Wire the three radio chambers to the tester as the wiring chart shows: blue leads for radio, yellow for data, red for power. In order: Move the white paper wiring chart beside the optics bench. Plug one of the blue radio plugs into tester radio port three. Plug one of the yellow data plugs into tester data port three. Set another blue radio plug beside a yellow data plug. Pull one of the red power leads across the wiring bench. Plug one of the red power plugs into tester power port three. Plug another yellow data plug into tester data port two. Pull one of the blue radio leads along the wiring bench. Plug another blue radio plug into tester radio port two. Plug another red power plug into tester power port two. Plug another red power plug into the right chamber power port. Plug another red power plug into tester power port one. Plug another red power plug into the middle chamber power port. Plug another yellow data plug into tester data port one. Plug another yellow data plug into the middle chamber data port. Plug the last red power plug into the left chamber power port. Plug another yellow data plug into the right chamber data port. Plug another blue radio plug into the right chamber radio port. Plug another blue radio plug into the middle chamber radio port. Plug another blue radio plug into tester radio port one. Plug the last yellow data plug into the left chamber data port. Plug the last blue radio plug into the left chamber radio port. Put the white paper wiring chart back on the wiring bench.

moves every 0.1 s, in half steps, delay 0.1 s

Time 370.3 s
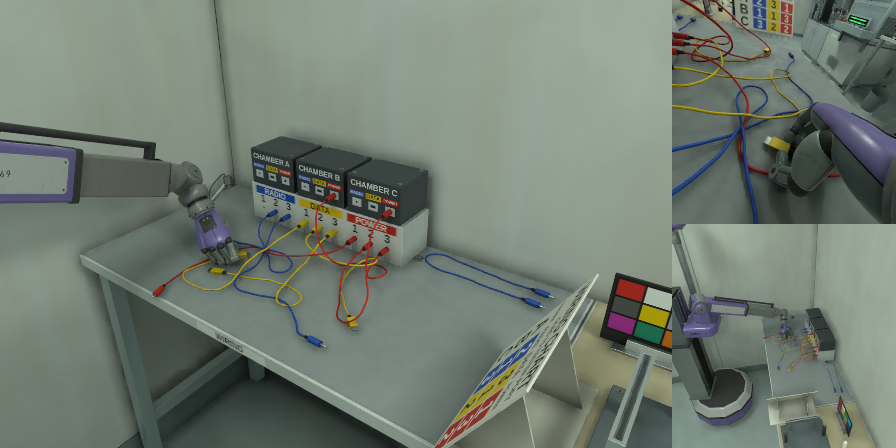C527 R437667533538591515528504404000t518533604i519560603m506534584r491531575l482532567e397612530

Rt500509496m500498496r500499496l502500496
R501496498i501491496m500498496r500499496l501499496
R502490497m500499496r500499496l501499496
R502482497t500509495m500499496r500499496l501499496
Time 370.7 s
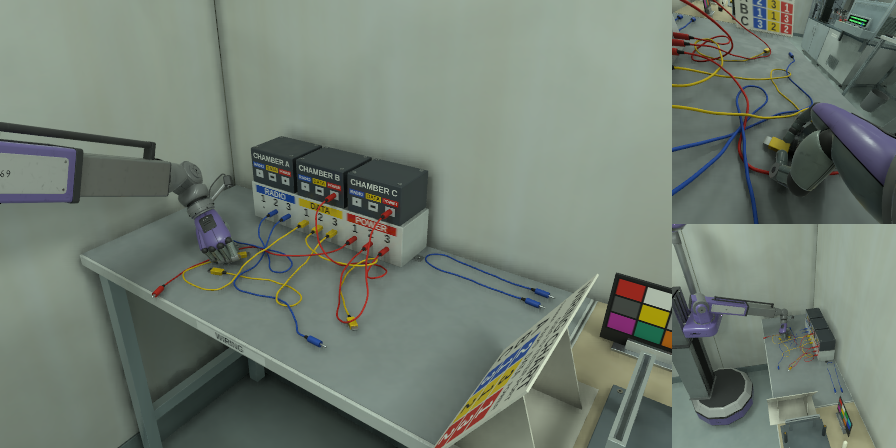C527 R437667533538591515528504404000t518534604i519560604m506532579r492530571l483530562e397611530

R499474497t500507496i501493496m500499496r500499496
R498468499t500504498i501495498m500499496r500499496l500500498
R498466499r500500496l500501499
R501468498m500501498
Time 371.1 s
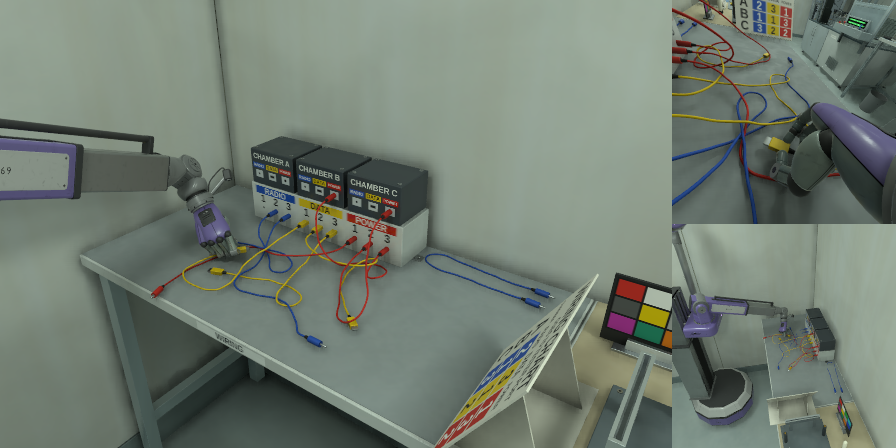C527 R436661533538591515528503404000t518534605i519560605m507531574r492528567l483530558e397607530

R502474497
R502484497
hold
hold
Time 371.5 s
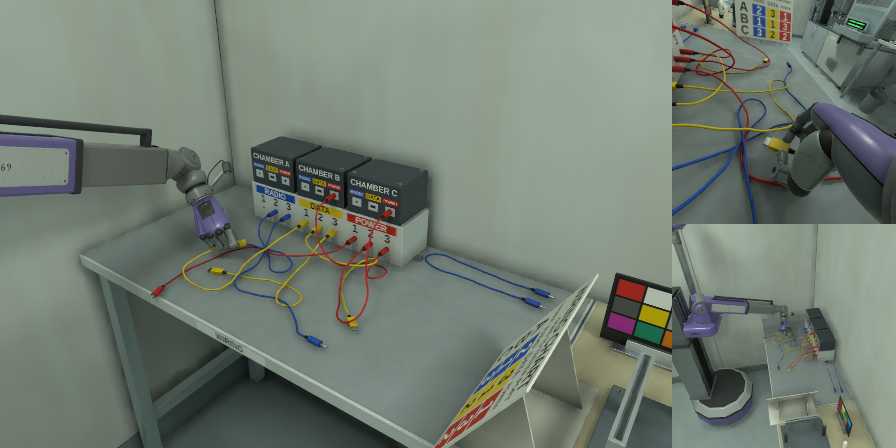C527 R437658533538591514528503404000t518534605i519560605m507532573r492529566l483531558e397604530

hold
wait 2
R506484499500492500500
R513468501500486500500
R530452505500480500500
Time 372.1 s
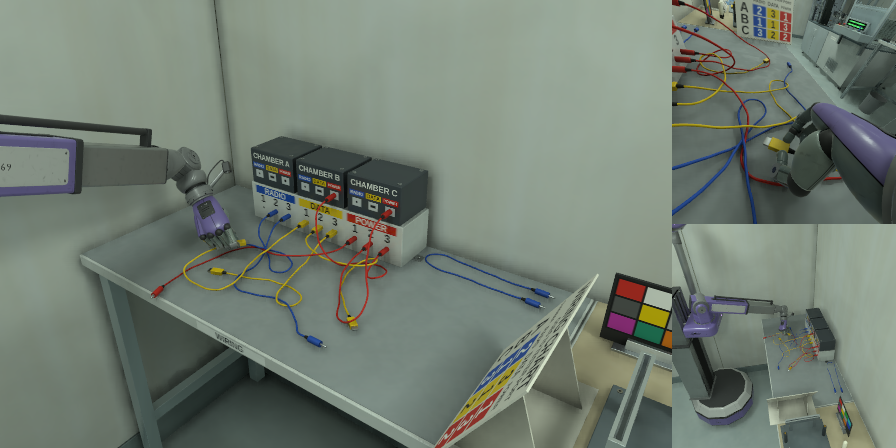C527 R438656534537591516532503405000t518534605i519560605m507532573r492529566l483531558e397602529

R547442508501476498500
R564436512501470498500
R573436515500468496500i501494496r500501498
R583438519500468496500t500505497i501493496m500500499r500500497
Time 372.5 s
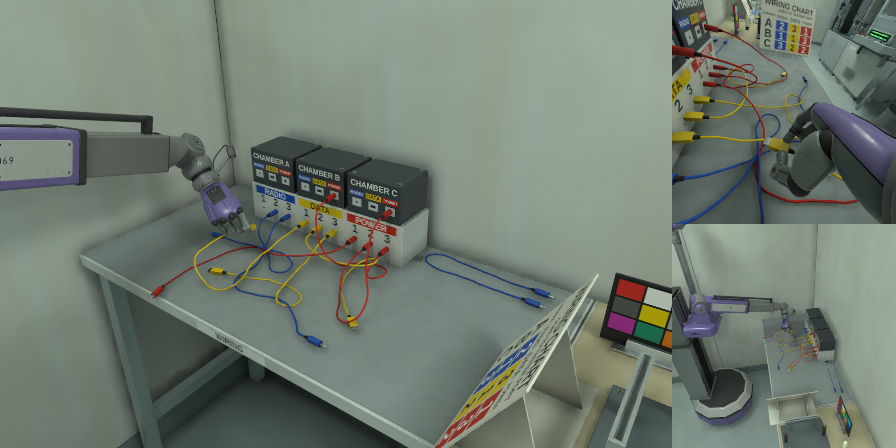C527 R449644536534591522549503413000t518534605i519560605m507532573r492529566l483531558e404592526

R587442519502468497500t500506496i501492495m500500498
R592450520504468498500t501507496i502491495l501500500
R594460519504466498500t501508496m500500498
R589474520504468498500t501509495i502490494
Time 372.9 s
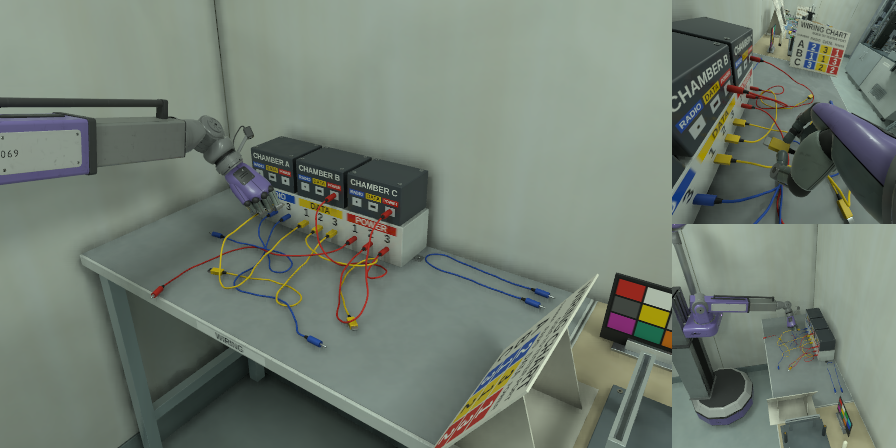C527 R463636540530591529564503424000t518534604i519560604m507532571r492529565l483531557e417585523

R574488518506472499500
R554498515506478499500
R538500512504482500500i502491495
R521502508504488500500
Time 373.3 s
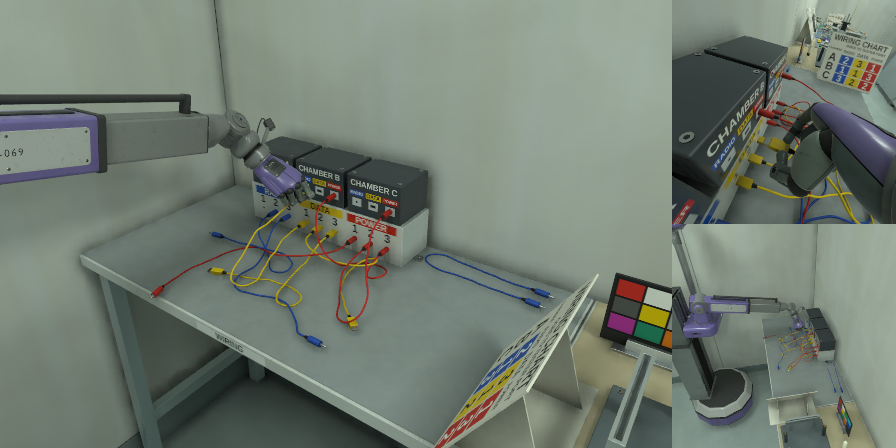C527 R477634544525590536577505436000t518534605i519560604m507532570r492529565l483531557e427584520

R511500502t501508496i502492496r500500498
R504498500503498499500t500505497i500494497l500500499
R501498498t500504498i500495498m500500501l500500501
hold
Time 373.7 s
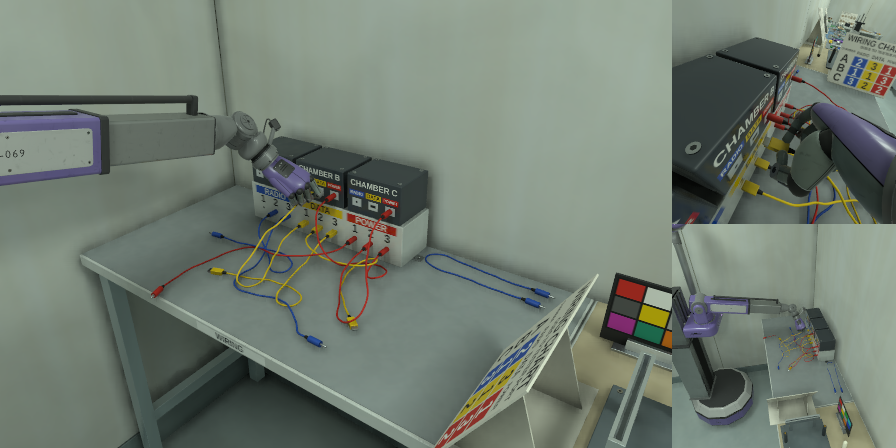C527 R479634545523589539579506440000t518534605i519560604m507532570r492529564l483531556e429584520

Rm500500502r499501500l501500502
Ri501494497l501500502
hold
hold
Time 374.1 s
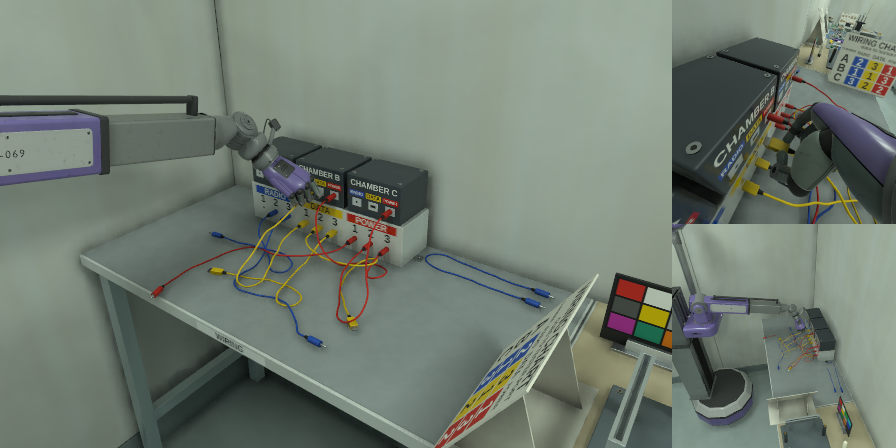C527 R479634545523589539579506440000t518534605i519560605m507532572r492529565l483531558e429584520

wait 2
R507496504499500502500
R511496512
R513496513497500501500
R508498510
R506498506
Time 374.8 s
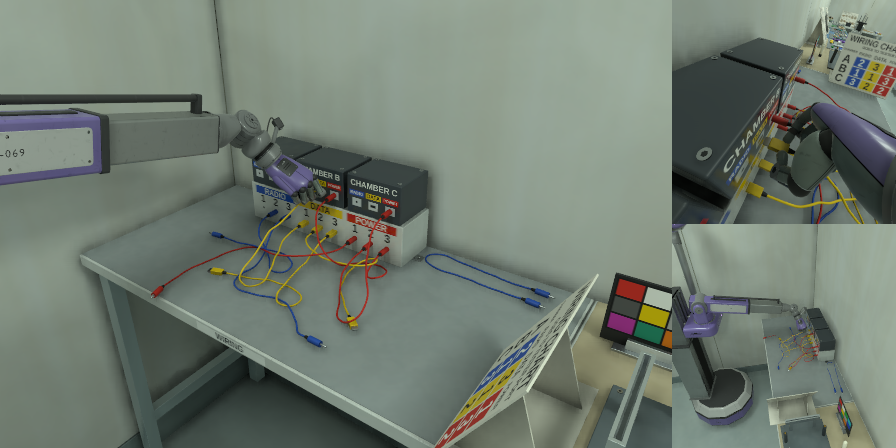C527 R481634547522590537579505439000t518534605i519560605m507532572r492529565l483531558e431584523

R504496505
R503496502
R503496502
hold
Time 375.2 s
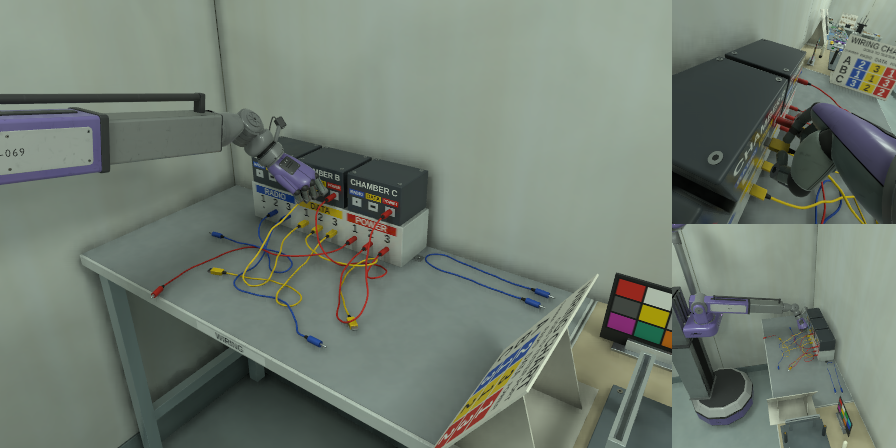C527 R481634548522590537579505439000t518534605i519560605m507532572r492529565l483531558e432584524

Rt501505497i501493496
Rt501506497m500500499r500500498l501500500
Rt502507496i502492495
Rt502508496i502491495
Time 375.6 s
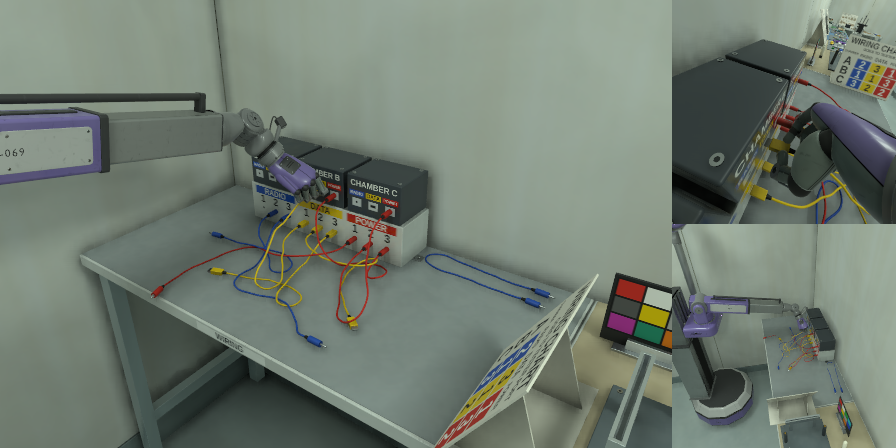C527 R482634548522590537579505439000t517534604i519560604m507532571r492529565l483531558e432584524

Rt502509495i502490494m500500499
Rr500500498
hold
hold
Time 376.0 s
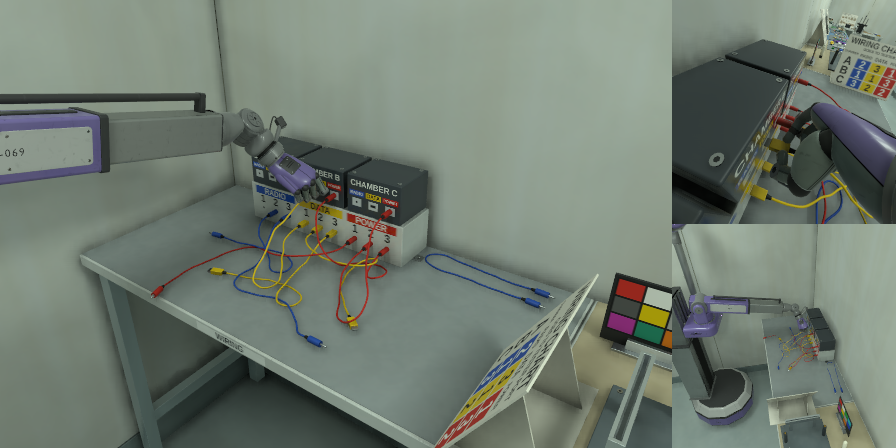C527 R482634548522590537579505439000t518534604i519560604m507532570r492529565l483531557e432584524

R497498493
R493498489
R493498489t501508496i501492495
R495498492t500505497i500494497m500500499l500501500
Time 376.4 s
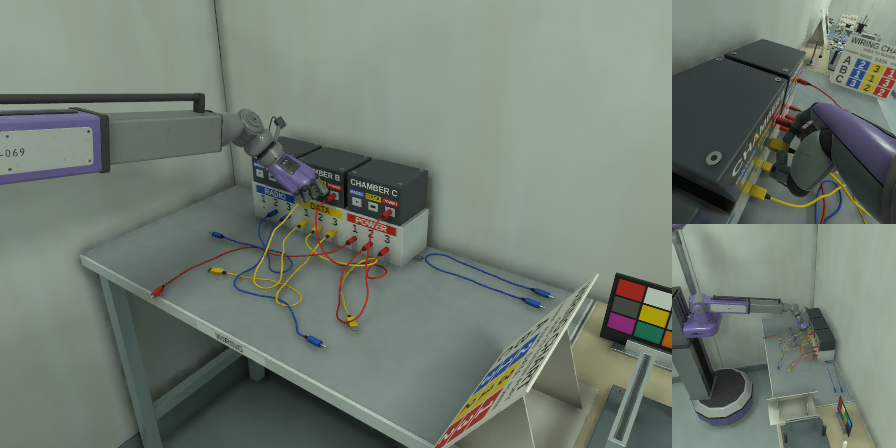C527 R481634547522590537579505439000t518534605i520560604m507532570r492529564l483531557e431584523

Rt500504498i500495498m500501500
Rm500500501r499500499l501500501
Rm500500502l501500502
Ri501494497
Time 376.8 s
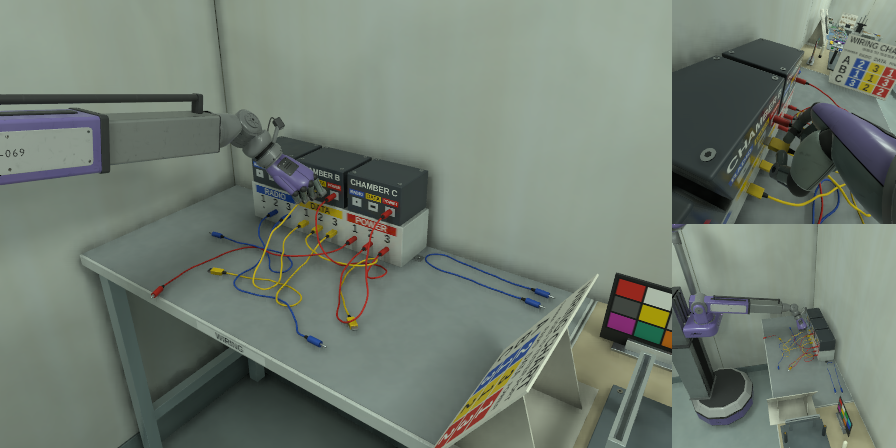C527 R481634547522590537579505440000t518534605i518560605m507532571r492529564l483531557e431584522

hold
hold
R499496497496500502500
R498494499491498506500
R500492500490496508500
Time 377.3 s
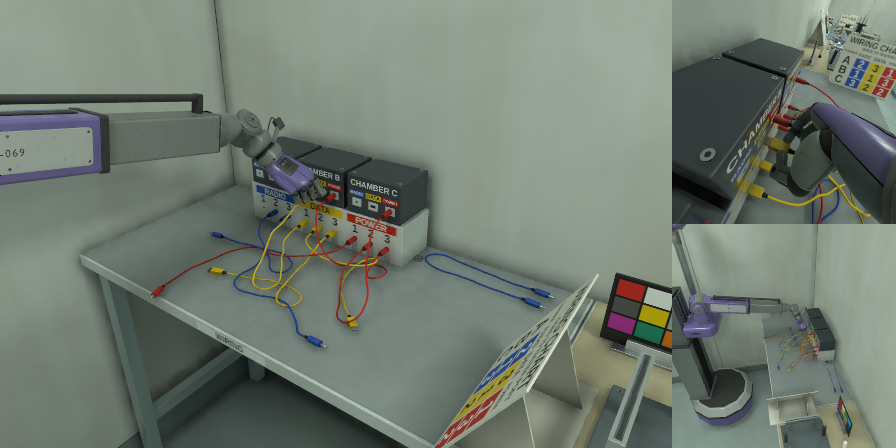C527 R481634547522591536579505440000t518534605i519560605m507532572r492529565l483531557e431583523

R500494500490496508500
R502496501492498505500
R502496501
R503498502
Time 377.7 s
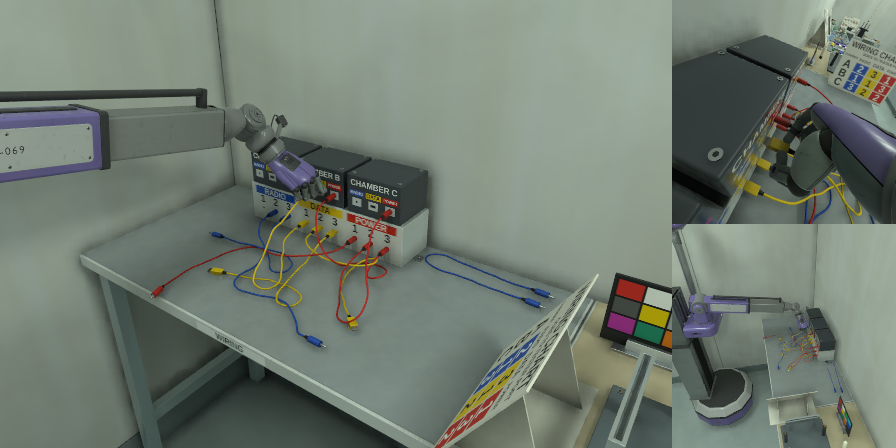C527 R481633547517594531580505441000t518534605i519560605m507532572r492529565l483531557e433581526

R503498502
R505498503
hold
R502498501
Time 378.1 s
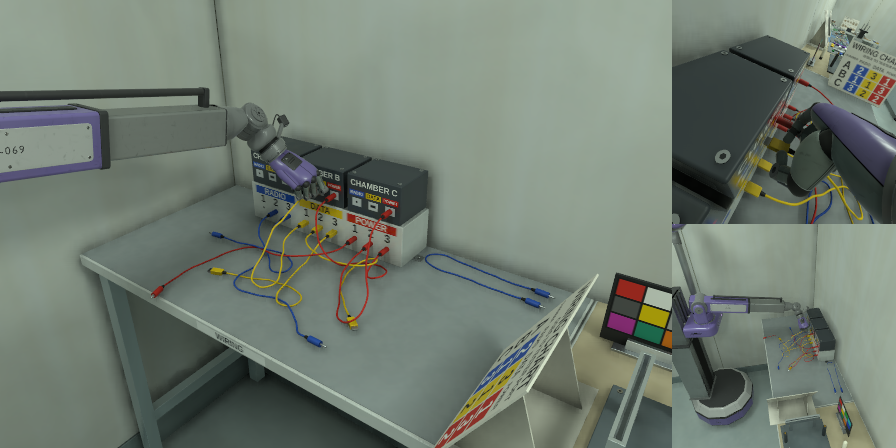C527 R481633548517594531580505441000t518534605i519560605m507532572r492529565l483531557e434582526

Rt501505497i501493496
Rt501506497l501500501
Ri501492495m500500499l501500500
Rt501508496i502491495
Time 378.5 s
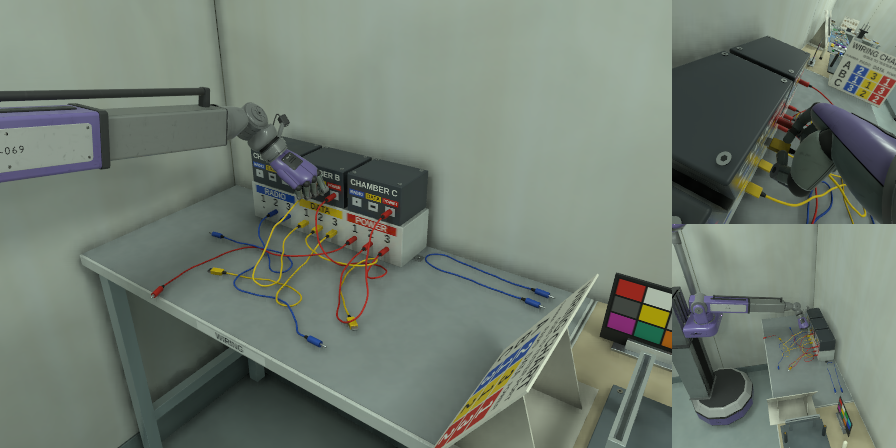C527 R481633548517594531580505441000t518534604i519560604m507532572r492529565l483531557e434582527

Rt501509496i502490495r500500498
Rm500500499
Rt502509495
Ri502490494
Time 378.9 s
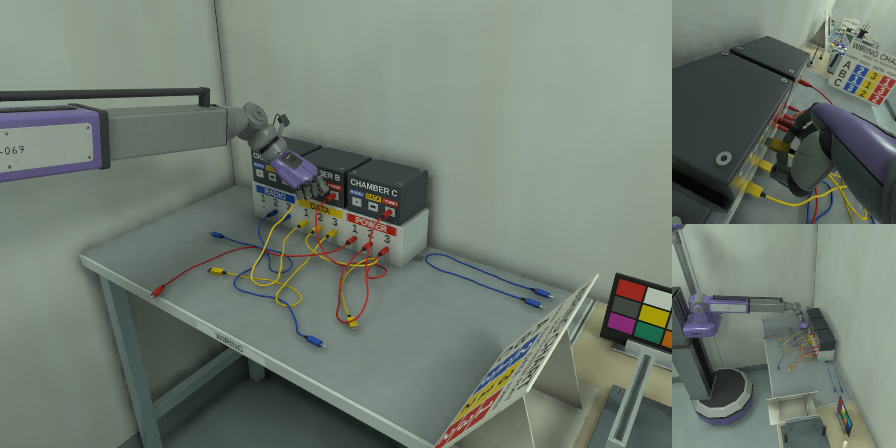C527 R481633548517594531580505441000t518534605i519560604m507532570r492529564l483531557e434582527

R498498496
R494498491
R493498489
Rt500506497i501493497
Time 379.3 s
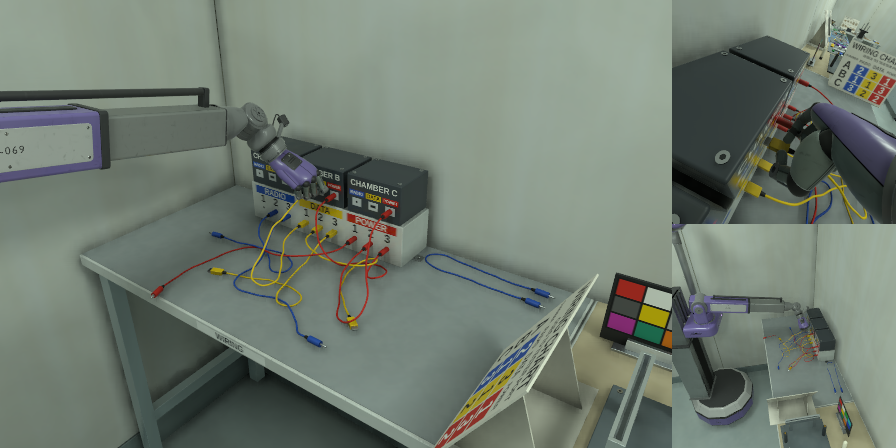C527 R481633548517594531580505441000t519534605i519560604m507532570r492529564l483531557e433582526

Rt500504498i501495498
Rm500500501r500500499l501500501
Rm500500502l501500502
Rr499500500
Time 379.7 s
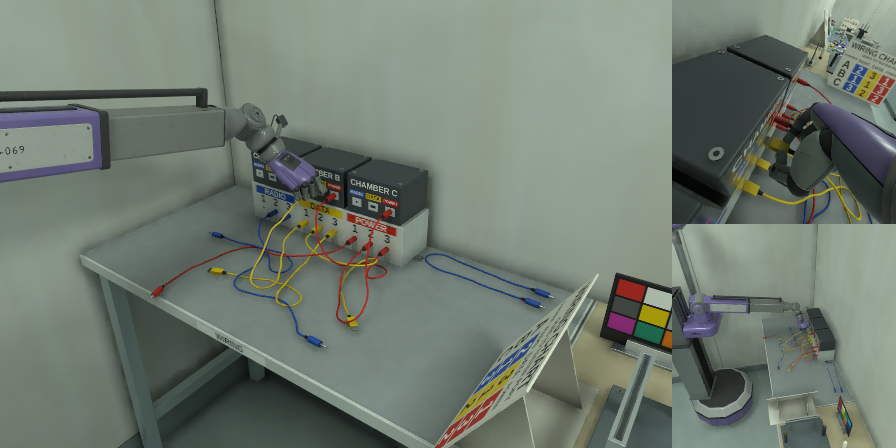C527 R480633547517594531580505441000t519534605i519560605m507532570r492529564l483531557e433582525

hold
hold
R498484496
R496468495
R494446494501500498500
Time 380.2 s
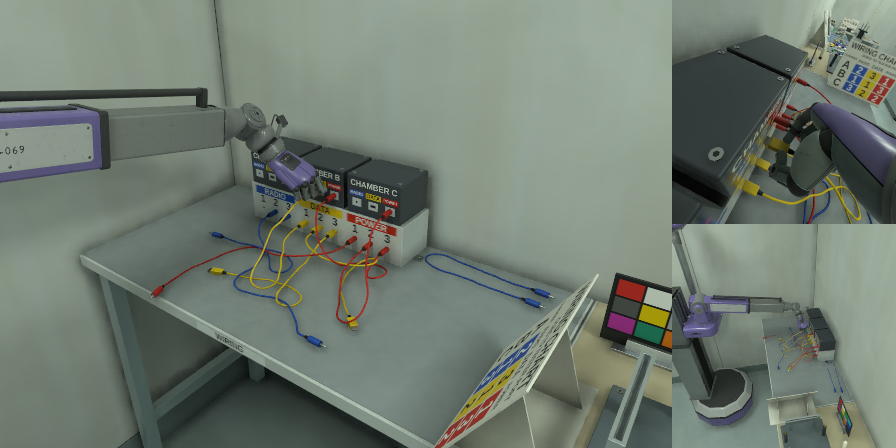C527 R480632547517594531580505441000t519534605i519560605m507532572r492529565l483531558e433579525

R494432494
R498426496502502497500
R501426498
R504436500502500497500
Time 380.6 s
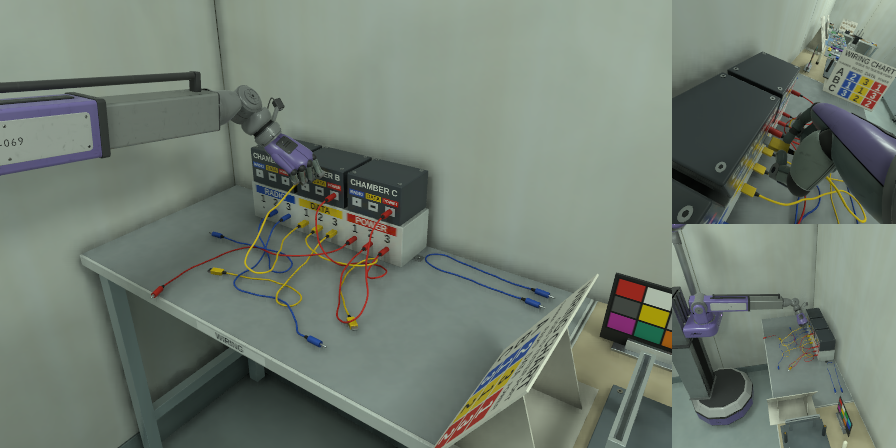C527 R479620547519593531580504440000t519534605i519560605m507532572r492529565l483531558e431569524

R507448507
R519468522
R532480539
R537496547
